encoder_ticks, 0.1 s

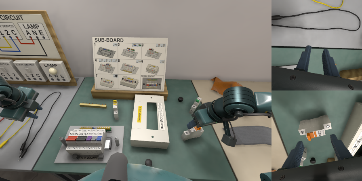R joints 104 80 -124 137 -117 65 -123, 348 -292 104, 28 3 -96, -10 99 0, 61. L joints 91 71 -103 111 -113 68 -57, 476 363 123, 34 11 -94, 92 -24 30, 27. Torso joints 457. Base. Head -7 43. Camera 112 -10 540, 73 -9 -68, -13 -99 0
3230,2961,639,3604,714,2788,643,61,3085,2856,873,3311,763,2825,1397,27,457,0,0,2048,1966,2536

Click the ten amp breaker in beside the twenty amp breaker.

3222,2955,636,3601,704,2781,652,61,3085,2856,873,3311,763,2825,1397,27,457,0,0,2048,1965,2536
